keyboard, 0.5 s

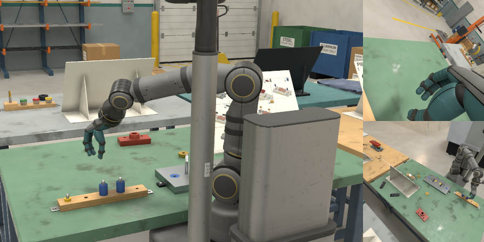R -233 450 1217, 0 100 2, -74 -1 67, 25, tips 13 21 104, 20 58 105, 5 59 106. Base. Camera 578, 1 28 96, 100 -2 0

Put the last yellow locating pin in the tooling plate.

> a47 f64 s63 q25 l1
